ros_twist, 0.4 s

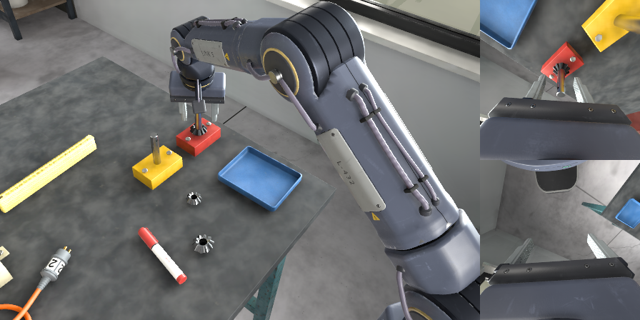R 377 14 1220, 0 0 -100, 0 100 0, 110. L 529 589 934, 26 3 -97, -10 100 0, 56. Camera -162 474 1506, 70 1 -71, 8 -100 6

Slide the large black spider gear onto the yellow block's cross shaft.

right_twist: {linear: {x: 0.000, y: 0.000, z: 0.000}, angular: {x: 0.00, y: 0.00, z: 0.00}}
right_gripper: {position: 0.110}
left_twist: {linear: {x: -0.001, y: 0.003, z: -0.033}, angular: {x: 0.00, y: 0.00, z: 0.02}}
left_gripper: {position: 0.056}
